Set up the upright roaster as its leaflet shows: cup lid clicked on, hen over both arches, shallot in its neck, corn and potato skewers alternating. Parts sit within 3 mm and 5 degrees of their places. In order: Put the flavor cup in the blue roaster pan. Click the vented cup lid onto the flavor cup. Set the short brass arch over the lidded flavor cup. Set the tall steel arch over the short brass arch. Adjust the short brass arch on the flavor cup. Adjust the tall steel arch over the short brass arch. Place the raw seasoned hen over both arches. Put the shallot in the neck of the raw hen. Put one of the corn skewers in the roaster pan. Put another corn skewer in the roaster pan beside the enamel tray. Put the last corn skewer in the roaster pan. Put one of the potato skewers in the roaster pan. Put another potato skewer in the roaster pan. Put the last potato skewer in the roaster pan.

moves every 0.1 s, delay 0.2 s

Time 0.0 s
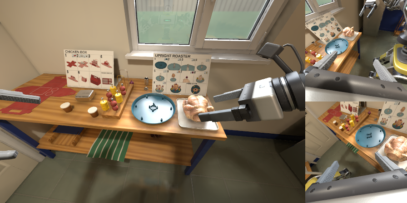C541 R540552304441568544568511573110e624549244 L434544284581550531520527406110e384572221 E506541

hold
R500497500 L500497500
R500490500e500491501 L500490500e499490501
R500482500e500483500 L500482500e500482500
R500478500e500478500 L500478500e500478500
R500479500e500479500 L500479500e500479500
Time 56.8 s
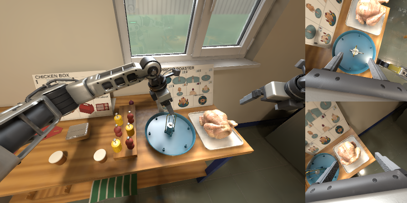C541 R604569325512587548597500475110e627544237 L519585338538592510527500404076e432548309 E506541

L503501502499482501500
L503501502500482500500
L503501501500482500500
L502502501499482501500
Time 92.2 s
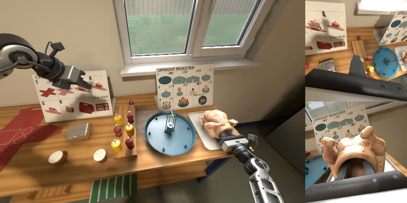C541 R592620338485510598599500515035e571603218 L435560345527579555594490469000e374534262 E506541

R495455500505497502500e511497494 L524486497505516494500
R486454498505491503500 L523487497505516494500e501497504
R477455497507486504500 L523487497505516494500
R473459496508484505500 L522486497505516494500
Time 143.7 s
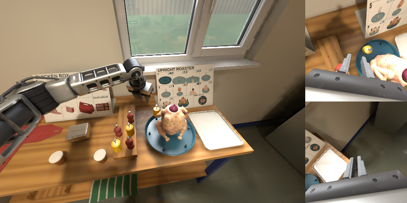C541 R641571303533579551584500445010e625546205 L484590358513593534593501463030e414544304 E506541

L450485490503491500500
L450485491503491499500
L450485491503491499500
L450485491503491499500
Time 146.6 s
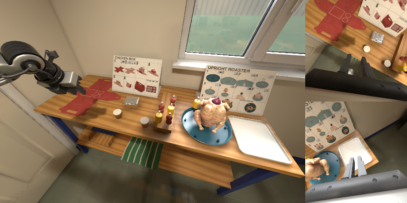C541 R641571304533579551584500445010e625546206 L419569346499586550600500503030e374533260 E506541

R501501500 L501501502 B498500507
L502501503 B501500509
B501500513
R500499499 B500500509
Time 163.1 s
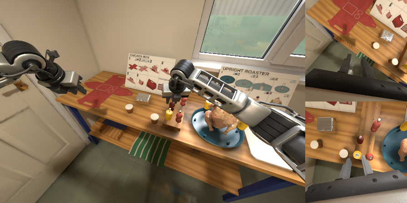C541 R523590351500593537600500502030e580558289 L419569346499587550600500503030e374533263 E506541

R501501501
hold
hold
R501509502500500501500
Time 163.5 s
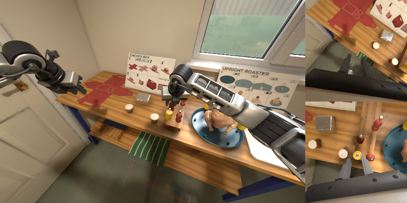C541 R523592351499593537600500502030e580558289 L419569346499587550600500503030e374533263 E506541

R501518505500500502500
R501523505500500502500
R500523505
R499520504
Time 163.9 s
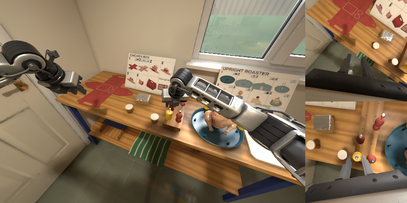C541 R524599353497593537600502502030e580561288 L419569346499587550600500503030e374533263 E506541

R499515503
R500508501
R500503500
hold
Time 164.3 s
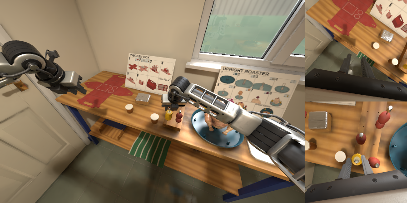C541 R524605354497593537600502502030e579564287 L419569346499587550600500503030e374533263 E506541

hold
R500500500500500500470
hold
hold
hold
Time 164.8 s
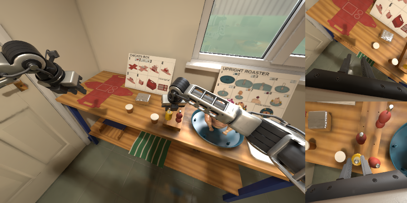C541 R524606354497593537600502502011e579564287 L419569346499587550600500503030e374533263 E506541

R500498500
R501488500
R501475500
R501463500
R503454499
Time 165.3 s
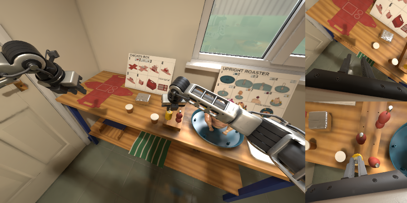C541 R524602354497593537600502502011e579561288 L419569346499587550600500503030e374533263 E506541

R507450497
R512450494
R517452491
R523457489
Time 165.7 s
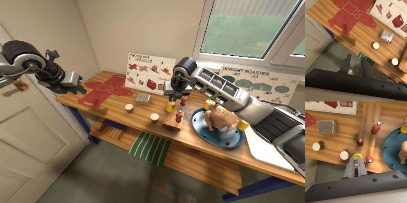C541 R526582353497593537600502502011e582552290 L419569346499587550600500503030e374533263 E506541

R533474485e528485490
R541494481500501499500e538494480
R543512480e539504473
R541524481499500499500
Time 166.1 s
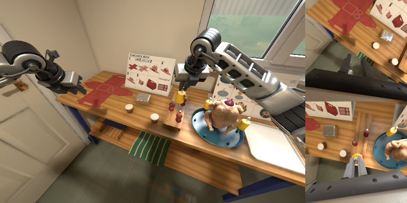C541 R539567347497593537600502502011e594546286 L419569346499587550600500503030e375533263 E506541

R539530481
R538532481
R538532482
R537532483499500499500
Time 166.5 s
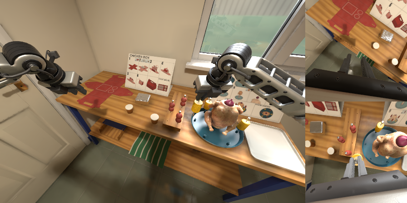C541 R556578338499593537600501502011e609552270 L419570346499587550600500503030e374533263 E506541

R530533486e517509468
R522533489
R512528494
R504520498
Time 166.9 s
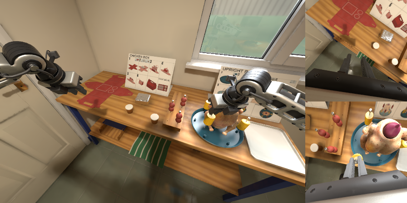C541 R571593332499593536600500502011e617555256 L419570346499587550600500503030e374533263 E506541

R501510500
R500503500
hold
hold
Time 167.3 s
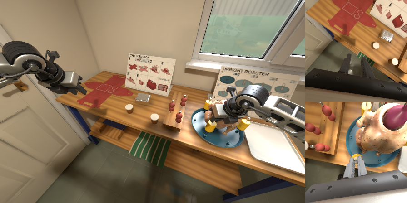C541 R573600331499593536600500502011e618556254 L419570346499587550600500503030e374533263 E506541

R500503500499500500508
R499507501
R499509501
R500509500
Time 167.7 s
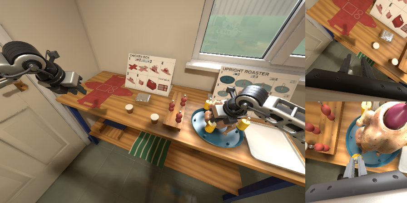C541 R573602331499594535600500502011e617557255 L419569346499587550600500503030e374533263 E506541

R499509500
R498508500
R498508500
R499508500
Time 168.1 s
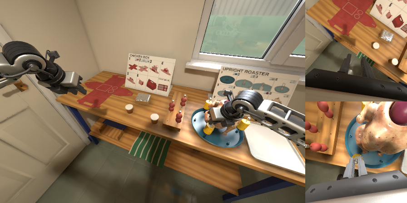C541 R573606331499594535600500502011e617559254 L419570346499587550600500503030e374533263 E506541

R499505499
hold
hold
hold
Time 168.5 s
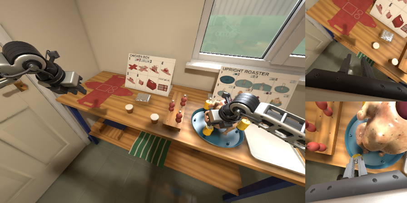C541 R572608331499594535600500502011e617559254 L419570346499587550600500503030e374533263 E506541

R500501500500500500519
hold
hold
hold
R500494499
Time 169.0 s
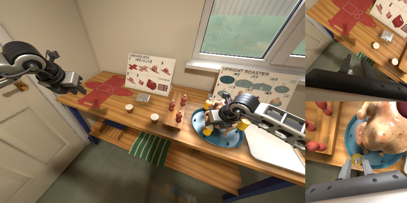C541 R572608331500594535600500502030e617559254 L419570346499587550600500503030e374533263 E506541

R501483498
R505472496500501500500
R513464494502503500500
R522462494503506500500
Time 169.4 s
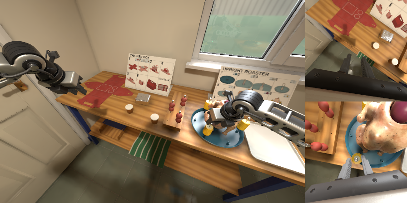C541 R573601330500593536600500501030e618557254 L419570346499587550600500503030e374533263 E506541

R532464495504508500500
R537466496506509499500
R539467496506509499500
R537468496505509499500
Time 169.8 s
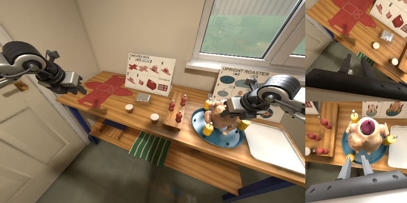C541 R586585327505591542599500490030e624548246 L419570346499587550600500503030e374533263 E506541

R533471496505508500500
R527477497504507500500
R520484498502505499500
R511490499501503499500
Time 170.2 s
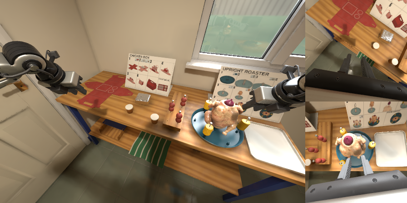C541 R601572325511587548597500478030e627541237 L419569346499586550600500503030e374533263 E506541

R504496500501501500500
hold
hold
hold
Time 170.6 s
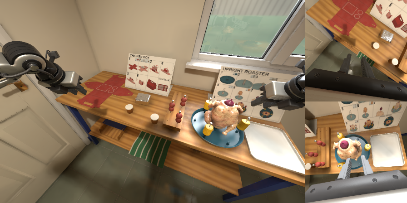C541 R604569325512587549597500475030e628539236 L419570346499587550600500503030e374533263 E506541

hold
hold
R500501500
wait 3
B500500505
B500500518
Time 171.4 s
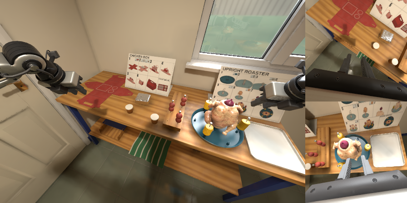C541 R604570325512587549597500475030e628539236 L419570346499587550600500503030e374533263 E506541

R499500500 L499500500 B500500535
B500500550
R498500501 L499500499 B500500558
L499500499 B500500558
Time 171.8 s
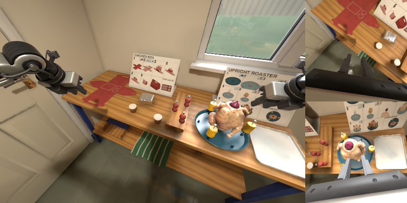C541 R603570325512587549597500475030e627540239 L419569346498587550600500503030e373533260 E506541

B500500551
B500500538
R501500499 L501500500 B500500520
hold
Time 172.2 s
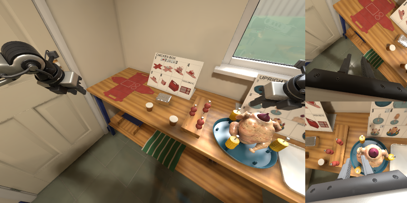C541 R603570325512587549597500475030e628540238 L418569346499586550600500503030e374533261 E506541

R502500499 L502500501
hold
R500500500
hold
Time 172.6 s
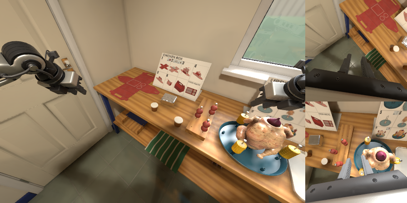C541 R604570325512587549597500475030e628539235 L419570346499587550600500503030e374533263 E506541

hold
E497500
E480502
E450504
E415507
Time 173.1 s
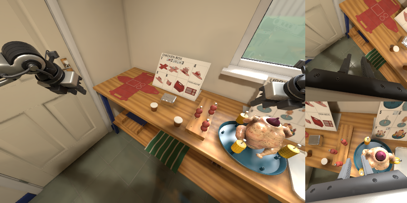C541 R601570327511587549597500477030e628539238 L416569344498587550600500505030e374533261 E505541

E389509
E377511
E382510
E403508
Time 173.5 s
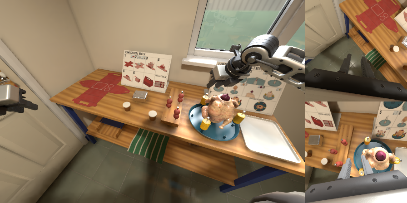C543 R551569361490587549598500520030e612539291 L376569300477587545589500546030e372532206 E480543

E437505
hold
hold
hold
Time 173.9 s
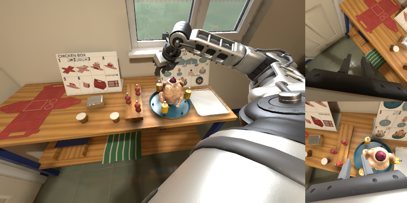C545 R504568371474587543586500551030e585538326 L359568255463587534568500573030e386532165 E461545

hold
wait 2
R492504504499503500500
R483509508498507499500
R474514512497511499500
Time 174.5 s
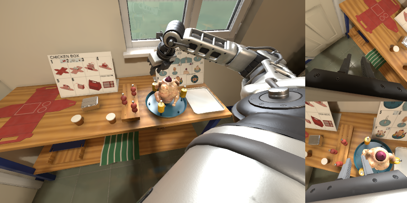C545 R502568372474587543586500552030e582539328 L359568253463586534567500574030e387532164 E460545

R469517514497514499500
R466519515497515499500
R463519516497516499500
R462520516497516499500
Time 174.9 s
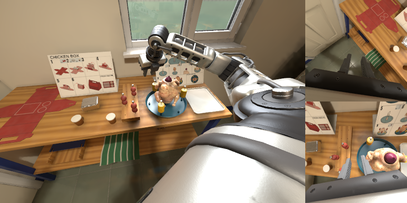C545 R490575377483589542593501536030e563548335 L359568253463587534567500574030e387532164 E460545

R464520515497515498500
R469520514497514499500
R474519512498511500500
R484516509499507500500
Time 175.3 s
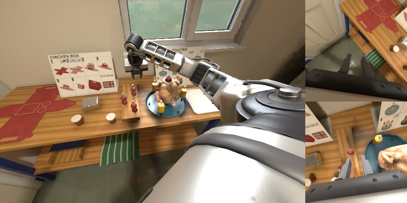C545 R474584384495592540599500513030e540552337 L359568253463587534567500574030e387532164 E460545

R493513505
R498508503500501500500
hold
hold
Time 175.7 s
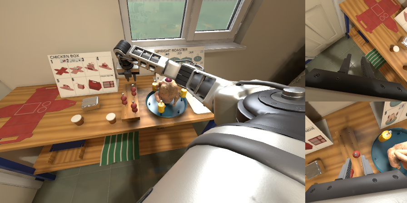C545 R468591387499592538600500504030e533553337 L359568253463587534567500574030e387532164 E460545

hold
R500500500
R500502501
R499509504499500501500
R498517507497500501500
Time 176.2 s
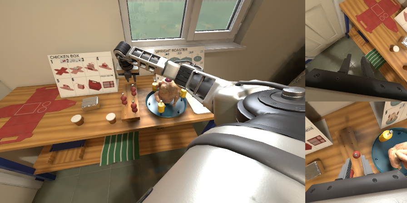C545 R468591388499592538600500503030e533553337 L359568253463587534567500574030e387532164 E460545

R498522508497500500500
R498524508498500500500
R499521506
R499515503
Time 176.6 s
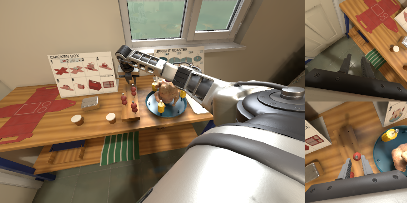C545 R467599391498594535600501503030e530555336 L359568253463587534567500574030e387532164 E460545

R500508501
hold
hold
hold
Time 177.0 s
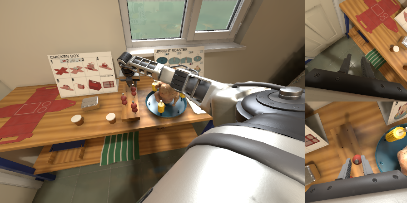C545 R467605392498594534600501503030e529556335 L359568253463587534567500574030e387532164 E460545

hold
R500500500500500500470
hold
hold
hold
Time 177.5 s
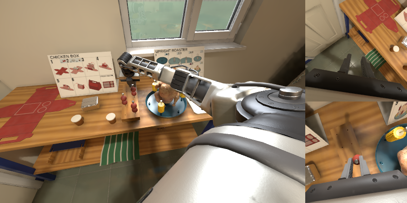C545 R467604392498594535600501503011e529556335 L359568253463587534567500574030e387532164 E460545

R500498500
R500488501
R500475502
R502463504
R505457509
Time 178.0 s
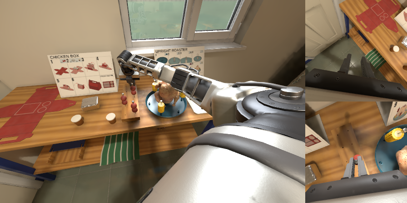C545 R467599392498594535600501503011e529554336 L359568253463587534567500574030e387532164 E460545

R512469524
R521486538501500500500
R529497542
R535501539
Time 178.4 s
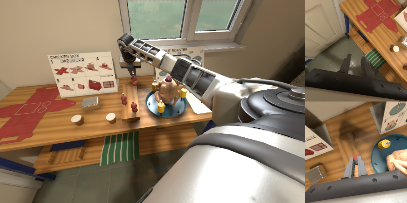C545 R473586402498594535600501503011e529546338 L359568253463587534567500574030e387532164 E460545

R541503533
R547504527502500500500
R550505520
R552505514501500499500
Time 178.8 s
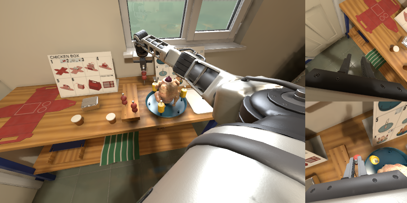C545 R491587417498593536600501503011e534543339 L359568253463587534567500574030e387532164 E460545

R552504507501500499500
R552504500501500500500
R552504491
R549504483
